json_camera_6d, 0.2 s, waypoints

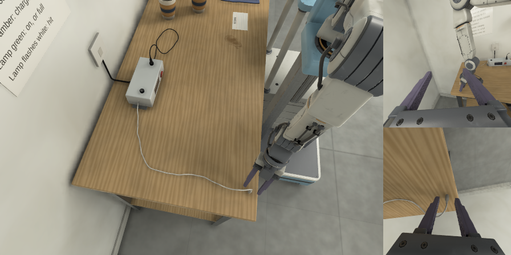R 203 197 758, -22 71 67, 85 47 -22, 38. L 474 70 491, -98 20 -4, -18 -81 55, 80. Camera 799, 2 -44 -90
{"right": {"position": [0.203, 0.197, 0.758], "rotation": [0.469, -0.524, 0.711, 0.855, 0.471, -0.217], "gripper": 0.038}, "left": {"position": [0.474, 0.070, 0.491], "rotation": [-0.079, -0.547, -0.834, -0.182, -0.814, 0.551], "gripper": 0.080}}

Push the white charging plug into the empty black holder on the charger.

{"right": {"position": [0.202, 0.198, 0.759], "rotation": [0.469, -0.522, 0.712, 0.855, 0.472, -0.217], "gripper": 0.038}, "left": {"position": [0.474, 0.070, 0.491], "rotation": [-0.078, -0.547, -0.833, -0.182, -0.814, 0.551], "gripper": 0.080}}
